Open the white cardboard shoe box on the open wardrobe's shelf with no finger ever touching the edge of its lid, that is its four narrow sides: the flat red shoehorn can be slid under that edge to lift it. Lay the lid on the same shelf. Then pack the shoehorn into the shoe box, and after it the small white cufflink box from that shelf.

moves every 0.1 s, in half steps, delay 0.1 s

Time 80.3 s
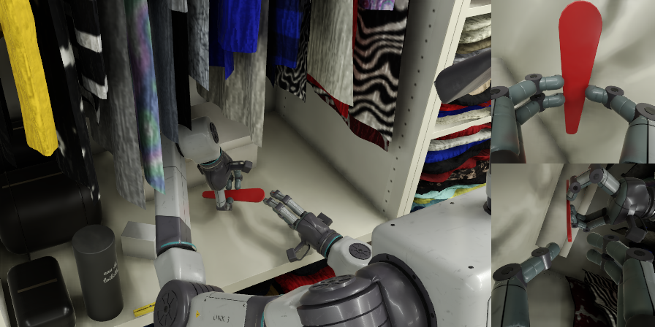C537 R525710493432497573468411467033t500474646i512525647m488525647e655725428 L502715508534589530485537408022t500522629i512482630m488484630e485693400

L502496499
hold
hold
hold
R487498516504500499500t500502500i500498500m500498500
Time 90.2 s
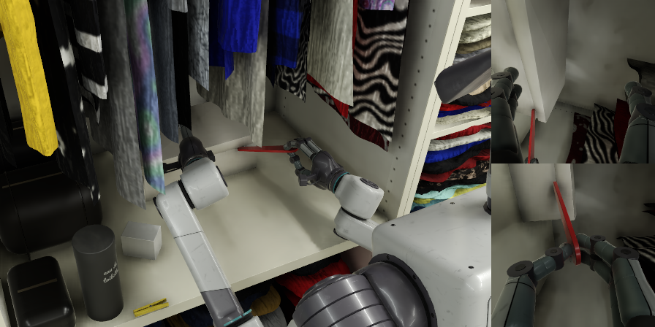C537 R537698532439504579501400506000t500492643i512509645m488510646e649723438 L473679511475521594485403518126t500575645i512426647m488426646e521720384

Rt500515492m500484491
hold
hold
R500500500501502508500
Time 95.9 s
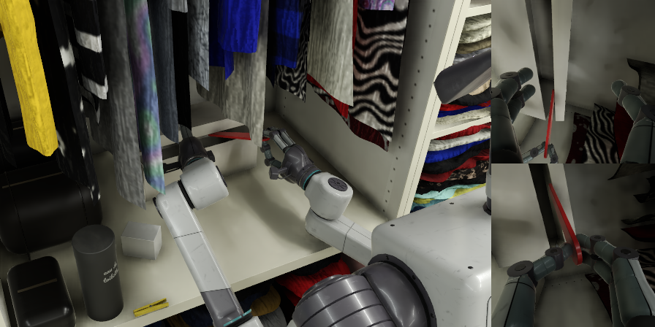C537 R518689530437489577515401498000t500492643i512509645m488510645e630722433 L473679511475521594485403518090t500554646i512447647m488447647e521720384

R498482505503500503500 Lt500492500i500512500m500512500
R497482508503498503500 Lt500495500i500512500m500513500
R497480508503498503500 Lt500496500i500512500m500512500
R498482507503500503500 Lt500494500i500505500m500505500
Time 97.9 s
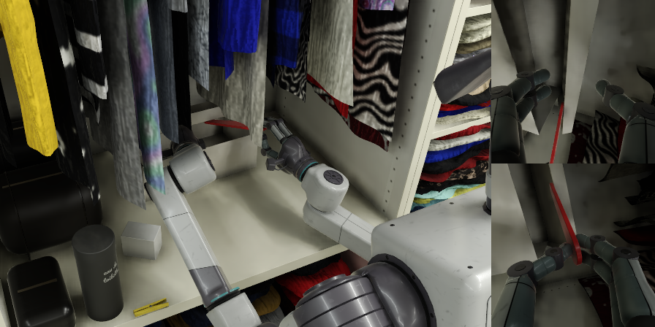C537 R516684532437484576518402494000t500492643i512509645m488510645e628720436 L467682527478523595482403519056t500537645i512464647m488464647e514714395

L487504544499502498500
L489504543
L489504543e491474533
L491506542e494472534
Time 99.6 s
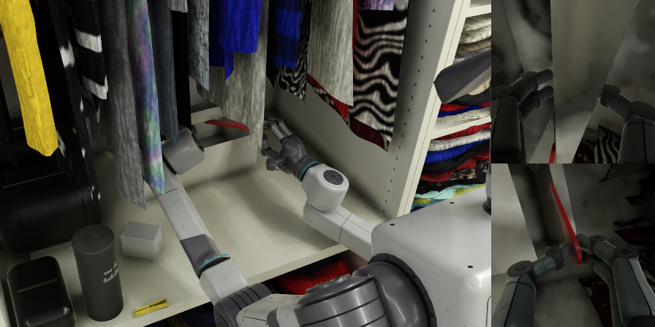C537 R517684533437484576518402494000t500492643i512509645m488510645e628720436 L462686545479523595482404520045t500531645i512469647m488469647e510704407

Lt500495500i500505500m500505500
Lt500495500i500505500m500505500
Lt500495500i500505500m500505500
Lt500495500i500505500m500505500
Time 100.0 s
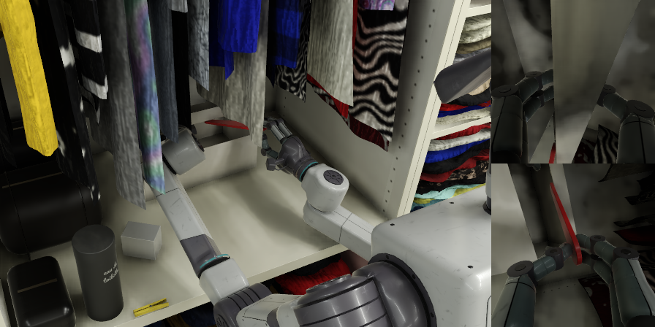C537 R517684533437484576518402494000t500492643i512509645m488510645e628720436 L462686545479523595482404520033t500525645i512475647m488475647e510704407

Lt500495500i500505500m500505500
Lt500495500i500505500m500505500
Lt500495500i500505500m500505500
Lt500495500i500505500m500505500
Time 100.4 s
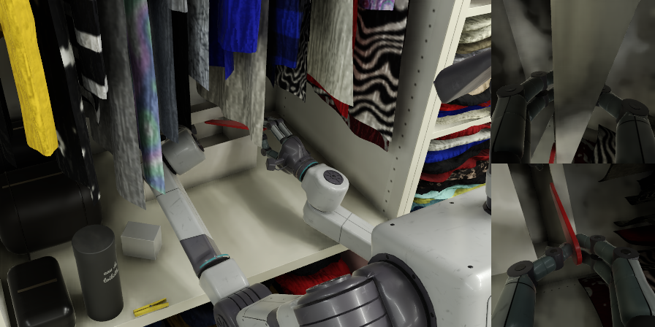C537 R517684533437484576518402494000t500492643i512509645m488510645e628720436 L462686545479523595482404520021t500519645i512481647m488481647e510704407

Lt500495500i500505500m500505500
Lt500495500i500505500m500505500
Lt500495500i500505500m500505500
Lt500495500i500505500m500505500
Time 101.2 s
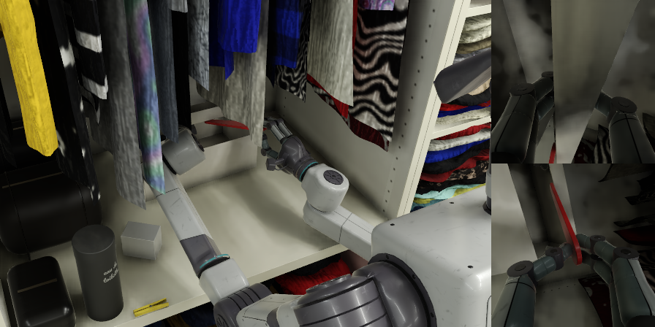C537 R516684533437484576518402494000t500492643i512509645m488510645e628720436 L462686545479523595482404520002t500510646i512491648m488491647e510704407

Lt500486493i500510495m500510495
Lt500478488i500515492m500515492
Lt500477487i500517491m500516492
Lt500477487i500518491m500517492
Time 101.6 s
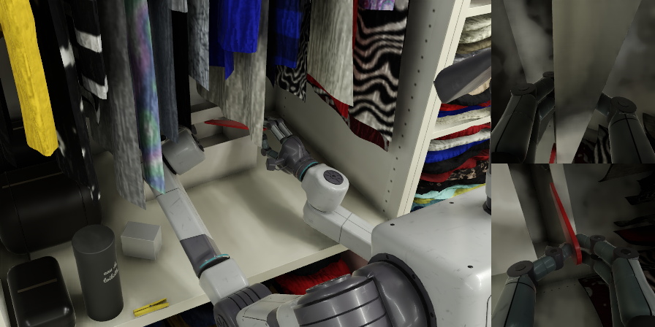C537 R517684532437484576518402494000t500492643i512509645m488510645e628720436 L462686545479524595482404520000t500508645i512492646m488492646e510704407

hold
L502494499502500499500
hold
hold
L503492497508500503500
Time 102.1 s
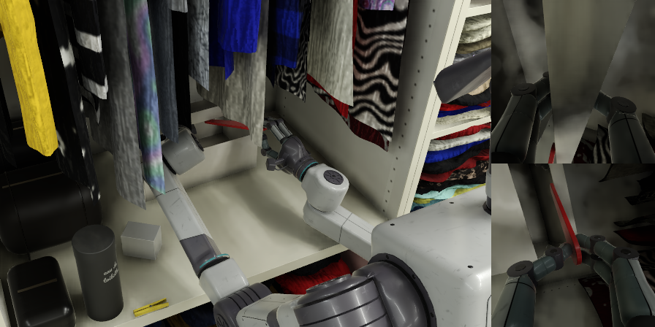C537 R516684532437484576518402494000t500492643i512509645m488510645e628720436 L462686545479523595481404519000t500508645i512492646m488492646e510704407

L503490497514500508500
L502488499517500511500
L502484499519500510500
L503480497521500509500
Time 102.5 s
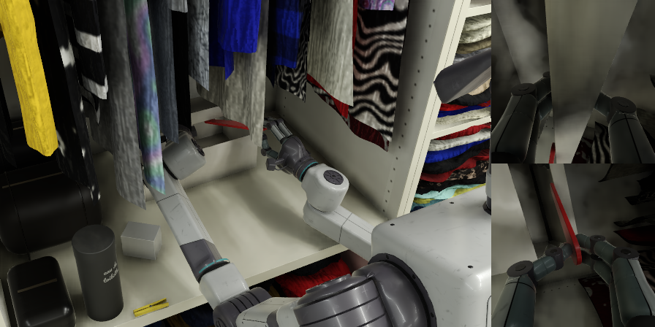C537 R516684532437484576518402494000t500492643i512509645m488510645e628720436 L462684545478513597486401510000t500508645i512492646m488492646e509705404

L502476495519500510500
L504472494516500509500
L504468494516500509500
L506468493516500507500
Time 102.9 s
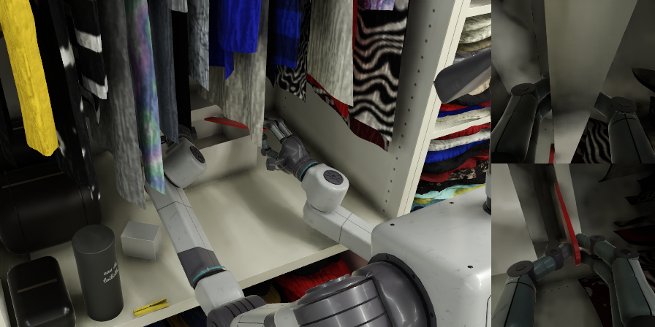C537 R516684532437484576518402494000t500492643i512509645m488509645e628720436 L462679544477500597492400498000t500508645i512492646m488492646e505706401

L506468493513500506500
L507476495
L505486496505500502500
hold
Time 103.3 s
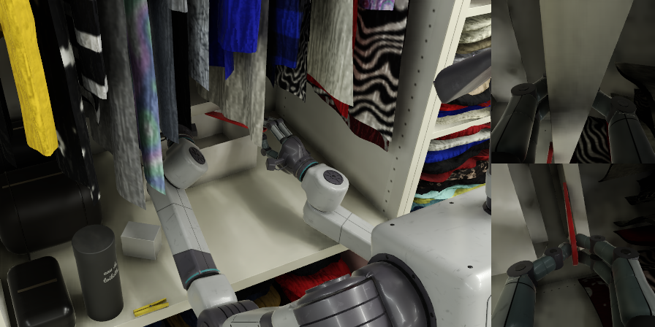C537 R516684532437484576518402494000t500491643i512509645m488509644e628720436 L462675543477492597496401491000t500508645i512492646m488492646e502705400

hold
R530500473500494500500e530512488 L526496468500504500500
R556504446497490499500t500515493m500484492e565522473 L548498436
R567508434496490500500e579524472 L558500422498504501500
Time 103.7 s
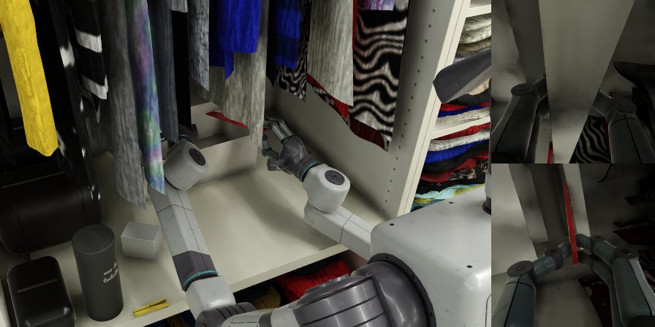C537 R520685529435485575518402495000t500491643i512509645m488509644e635723433 L465675539479492597496401491000t500508645i512492646m488492646e507711395

R567504434496492501500e580516473 L556496423498504501500
R563510435496492501500e578512468 L555504425498506501500
R555506438498492501500 L552502429
R553506432500494500500 L553504426500506500500
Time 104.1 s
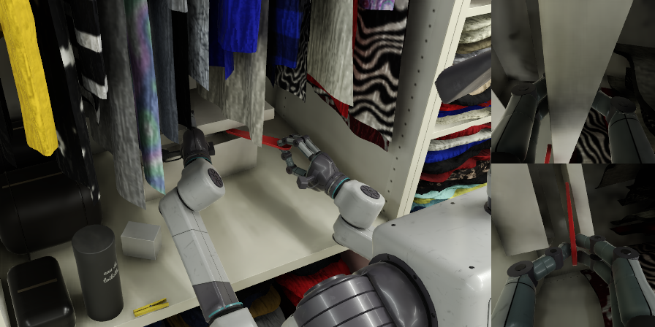C537 R534687515430487571518402499000t500491644i512509645m488509644e653726426 L477676523482493598496400492000t500508645i512492646m488492646e517720383

R551502433501494502500 L553502426500506500500
R550504429e557500442 L552504424498506501500
R548504430502496499500e552496439 L552504424
R544506430504496499500e541492422 L551506427498504501500
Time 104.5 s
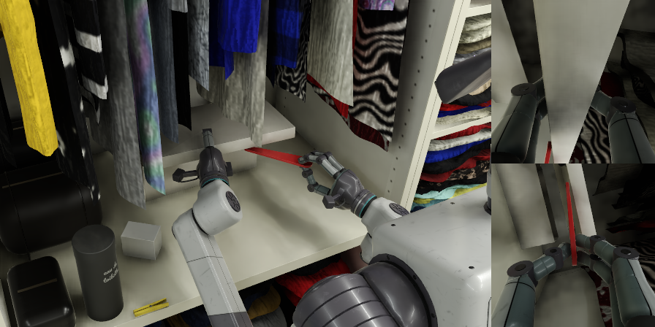C537 R544689500428487568518402500000t500491644i512509645m488509644e665725414 L488678507485494599496400493000t500508645i512492646m488492647e525725369

R543506428504496500500e531486402 L550508425498506501500
R541506428504498500500e545480429 L549508427498506501500
R538514427506498500500e577476483 L549514427497506499500
R529524435506498500500e592474537 L542524437492504497500
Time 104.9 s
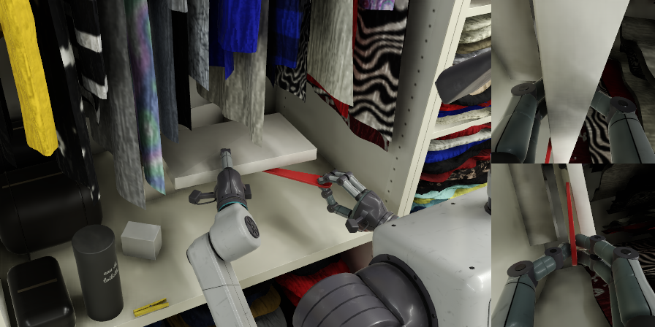C537 R553691485426486566517402498000t500491644i512508645m488509644e678721400 L498680491488496599496400496000t500508645i512492646m488492647e532726352

R520538447506500500500t500516492m500485493e581476559 L530542450488504496500
R508546471507500502500e553482565 L516556475483504496500
R498552494e526492561 L503568497480502493500
R493546509e509498550 L495570510480502493500
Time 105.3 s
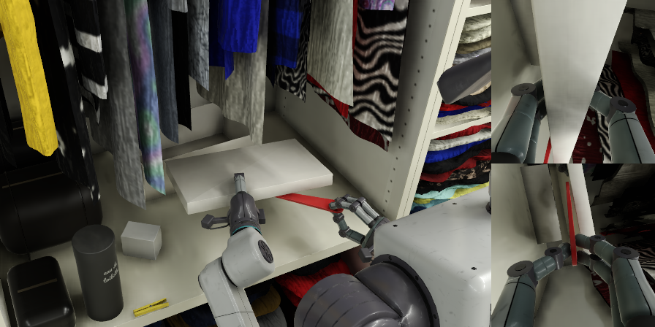C537 R557700476426482565517402493000t500491644i512508645m488509644e690717412 L504691483491507599493400506000t500508645i512492646m488492647e536725343

R494538513502498499500e501500536 L494564513483502494500
R498524507e500500522 L496546506
R500516500e501500513 L500534500
R501512497e499500509 L501530497
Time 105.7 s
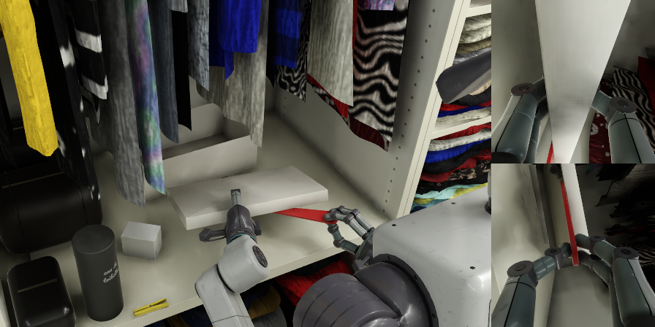C537 R556708478426482564517402492000t500491644i512508645m488509645e690717417 L503704485492517598489402516000t500508645i512492646m488492646e535726343

R502508499e498500507 L501524497500498500500
R500504500e498500505 L501516497
Ri500487494e497502503
hold
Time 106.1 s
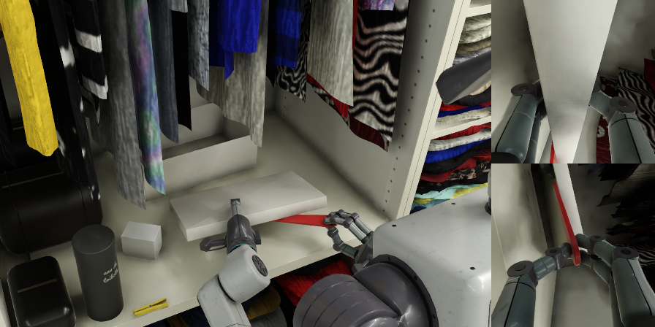C537 R556710478425482564517402492000t500492643i512508645m488510645e690717418 L503708485492517598489402516000t500508645i512492647m488493646e536725341

hold
hold
R501496497
L499498498
hold
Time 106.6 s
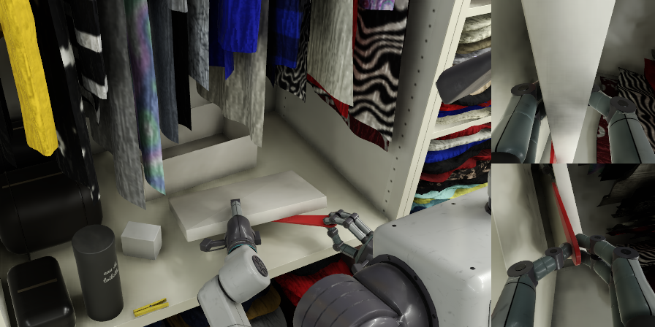C537 R556710478425482564517402493000t500492643i512509645m488510645e690717418 L503709485492517598489402516000t500508645i512492647m488493646e535725341

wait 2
R501498497 Lt500488494i500509496m500509496
Lt500501500i500501500m500501500
Li500499500m500499500
Lt500501500i500498500m500498500
Lt500501500i500498500m500498500
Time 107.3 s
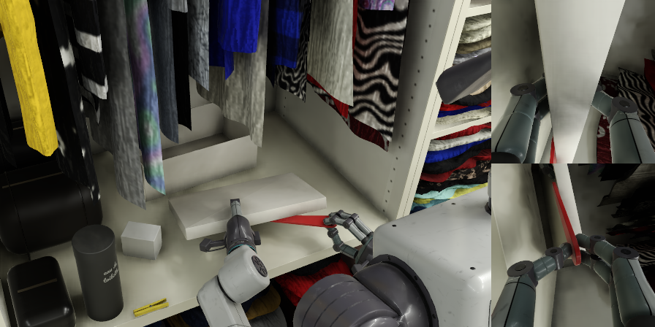C537 R556710478425482564517402493000t500492643i512509645m488510645e691717418 L503709485492517598489402516003t500511646i512491647m488491647e535725341

Lt500502500i500497500m500497500
R499496498 Lt500508500i500492500m500492500
Lt500515499i500487500m500487500
Lt500521499i500483500m500483500
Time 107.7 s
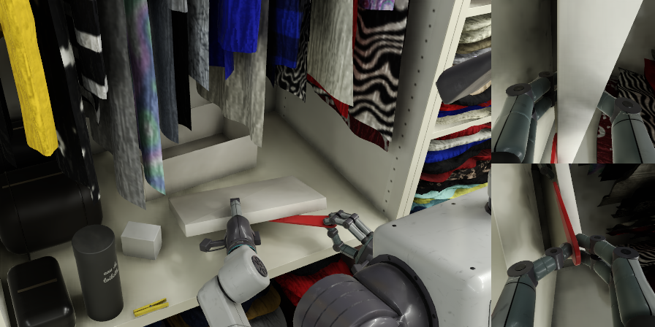C537 R555710478425482564517402493000t500492643i512509645m488510645e690717418 L503709485492517598489402516018t500519646i512484647m488484647e535725341

Lt500519500i500482500m500481500
Lt500515500i500483500m500482500
hold
hold
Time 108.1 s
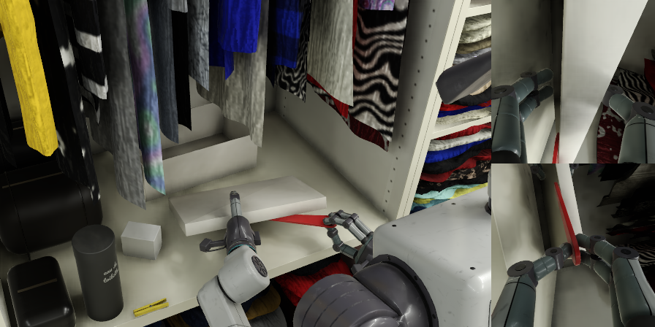C537 R555710478425482564517402493000t500492643i512509645m488510645e690717418 L503709485492517598489402516058t500539645i512464647m488464647e535725341

hold
hold
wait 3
L502492471
L504486445
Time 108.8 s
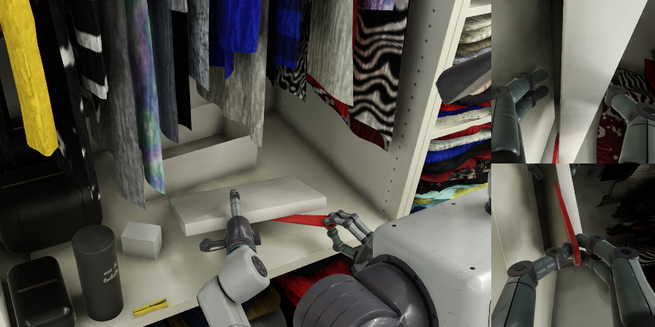C537 R555710478425482564517402493000t500492643i512509645m488510645e690717418 L503708483492517598489402516062t500540645i512462647m488461647e536725339

L508482426
L508480422
R503502497499500496500 L505482425
R503506492496500495500 L505484436500502500500
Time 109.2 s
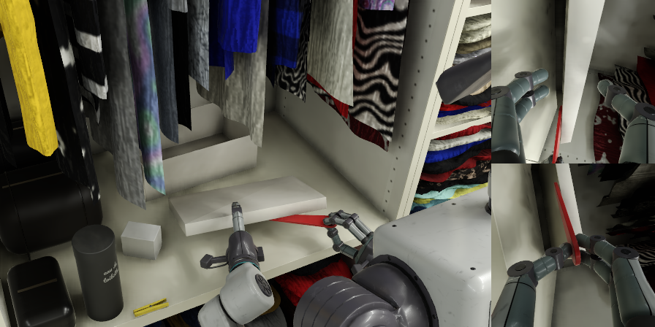C537 R556710477425483564516402493000t500492643i512509645m488510645e691717417 L504705467492517598489402516062t500540645i512462647m488461647e537720323

R506510489495500491500 L504484454500504500500
R506512489496502489500 L503484475500508500500t500497500i500503500m500503500
R506516489495502487500 L503484486502512499500t500492500i500508500m500508500
R505516490493500488500 L505486490501516497500t500488500i500511500m500512500
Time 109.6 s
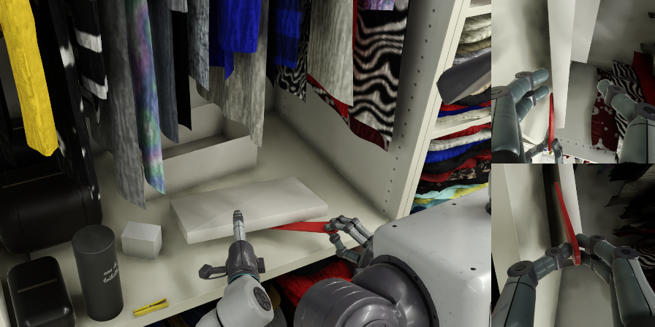C537 R557714475425492565508400497000t500492643i512509645m488510645e690717409 L505702460497517598490402517056t500537645i512464647m488464647e532716315

R505516490493500488500 L507486495499516498500t500494499i500505499m500505499e455492496
R503514492494500490500 L508486499500518500500t500499500i500502500m500501500e456494504
R502512495494500490500 L510486503500520500500t500497500i500503500m500503500
R503510497495500491500 L511488506500520500500t500491499i500507499m500507499
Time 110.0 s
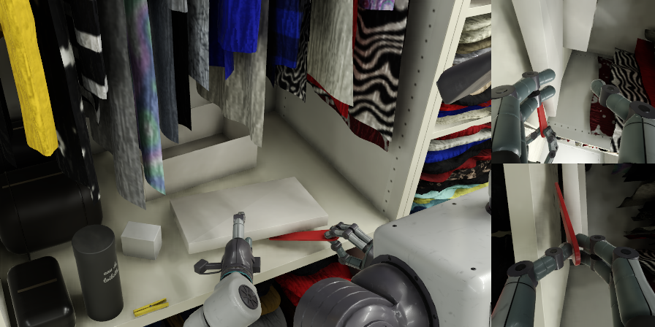C537 R557717474424502565499400502000t500492643i512509645m488510645e688717399 L507700460510518598491402519044t500531645i512470647m488470647e522715315

R507504491 L513486510502520499500t500499500i500502500m500502500
R512502487 L513486512501518497500t500497500i500503500m500503500
R516500481 L513486516499518498500t500502501i500499501m500500501
R517496478 L515488518500516500500
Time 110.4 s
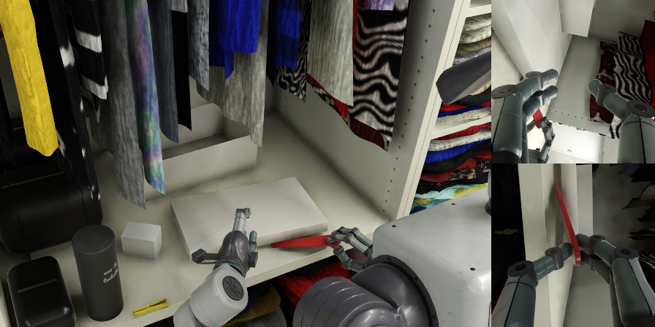C537 R559719471424504565498400503000t500492643i512509645m488510645e690715396 L509698463524517596493402519035t500526645i512474647m488474647e513715319

R518496476 L516490520500512500500i500499500
R518498476 L515488518500510500500
R513498484 L509490512
R506496493 L503496503500502500500
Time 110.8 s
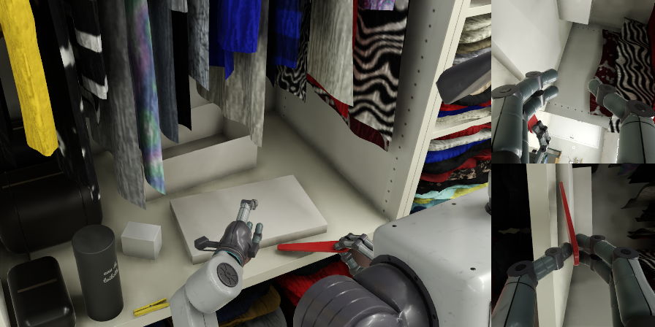C537 R562719467424504565498400503000t500492643i512509645m488509645e695712397 L512696467531517593494402520037t500527646i512474647m488474647e509716324

hold
hold
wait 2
R501500502
hold
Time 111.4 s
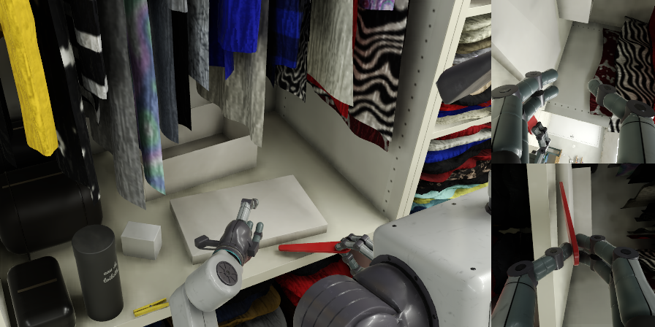C537 R562719467424504565498400503000t500492643i512509645m488509645e695712397 L512696467531517593494402520037t500527646i512473647m488474647e509716324

hold
hold
R497470508499496503500
R491446516496492506500
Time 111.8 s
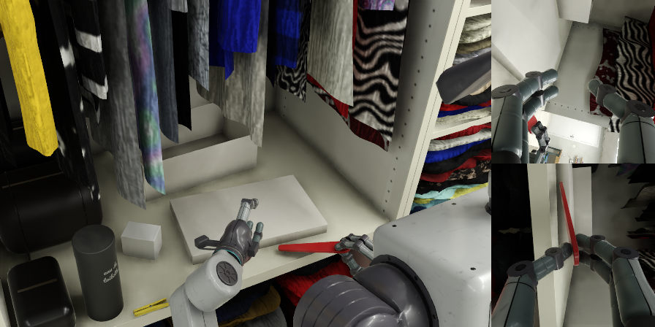C537 R562717468424503564498400503000t500492643i512509645m488509645e695713397 L512696467531517593494402520037t500527646i512473647m488474647e509716324

R482438526494490507500e445516446
R476442533495492508500e450524492
R469450538495492510500e478528571
R465462543495492508500e494526618
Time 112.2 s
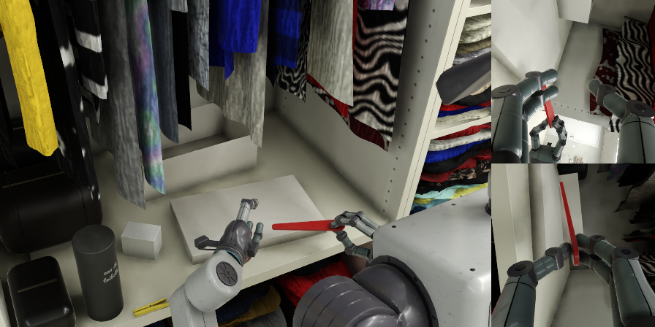C537 R557705474419501559504400507000t500492643i512509645m488509645e687717398 L512696466531517594494402520037t500527646i512473647m488474647e509716324

R464472550494492507500e488520618
R461476549494492507500
R461478549496492506500
R462480547496494506500
